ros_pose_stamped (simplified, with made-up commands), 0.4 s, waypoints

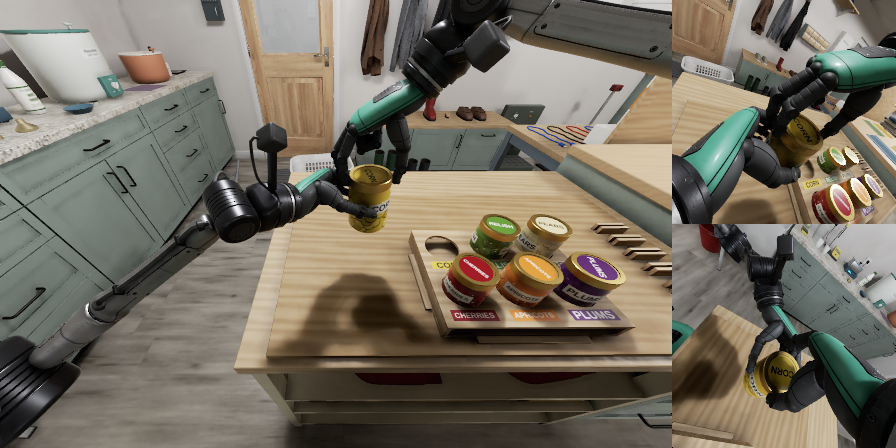R 510 -58 247, -1 -4 -100, 12 99 -5, 66, tips 16 7 124, 24 88 125, 6 88 125, -10 41 57, -22 41 52. L 506 -54 202, 1 -93 -38, -100 -1 -1, 65, tips 15 -10 124, 21 -90 125, 4 -91 125, -12 -89 122, -28 -87 110. Base. Head 0 30. Camera 179 0 435, 75 0 -67, 0 -100 0
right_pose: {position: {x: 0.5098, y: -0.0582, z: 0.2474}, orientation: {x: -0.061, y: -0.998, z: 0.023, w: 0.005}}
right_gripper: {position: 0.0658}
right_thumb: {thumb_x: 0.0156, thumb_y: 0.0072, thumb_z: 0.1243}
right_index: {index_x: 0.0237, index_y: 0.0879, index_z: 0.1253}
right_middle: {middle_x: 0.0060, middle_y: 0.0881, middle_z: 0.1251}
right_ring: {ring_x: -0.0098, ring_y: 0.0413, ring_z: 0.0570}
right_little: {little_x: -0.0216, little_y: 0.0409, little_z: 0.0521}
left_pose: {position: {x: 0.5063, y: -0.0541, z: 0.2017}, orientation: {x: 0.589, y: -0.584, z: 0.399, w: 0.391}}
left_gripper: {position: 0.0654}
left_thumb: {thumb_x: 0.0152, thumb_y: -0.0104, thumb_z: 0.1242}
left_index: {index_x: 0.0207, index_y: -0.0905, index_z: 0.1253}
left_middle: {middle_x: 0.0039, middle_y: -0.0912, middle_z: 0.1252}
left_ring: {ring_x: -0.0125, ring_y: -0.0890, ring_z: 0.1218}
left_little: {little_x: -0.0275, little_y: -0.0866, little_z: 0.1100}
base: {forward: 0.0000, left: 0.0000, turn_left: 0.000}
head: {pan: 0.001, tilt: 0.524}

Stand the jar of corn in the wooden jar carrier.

right_pose: {position: {x: 0.5093, y: -0.0571, z: 0.2480}, orientation: {x: -0.445, y: -0.895, z: 0.025, w: -0.004}}
right_gripper: {position: 0.0508}
right_thumb: {thumb_x: 0.0160, thumb_y: 0.0228, thumb_z: 0.1232}
right_index: {index_x: 0.0236, index_y: 0.0800, index_z: 0.1253}
right_middle: {middle_x: 0.0056, middle_y: 0.0795, middle_z: 0.1242}
right_ring: {ring_x: -0.0107, ring_y: 0.0427, ring_z: 0.0558}
right_little: {little_x: -0.0218, little_y: 0.0414, little_z: 0.0507}
left_pose: {position: {x: 0.5057, y: -0.0530, z: 0.2027}, orientation: {x: 0.589, y: -0.584, z: 0.400, w: 0.389}}
left_gripper: {position: 0.0505}
left_thumb: {thumb_x: 0.0176, thumb_y: -0.0422, thumb_z: 0.1182}
left_index: {index_x: 0.0211, index_y: -0.0714, index_z: 0.1248}
left_middle: {middle_x: 0.0040, middle_y: -0.0823, middle_z: 0.1251}
left_ring: {ring_x: -0.0124, ring_y: -0.0850, ring_z: 0.1218}
left_little: {little_x: -0.0278, little_y: -0.0885, little_z: 0.1091}
base: {forward: 0.0000, left: -0.0001, turn_left: 0.000}
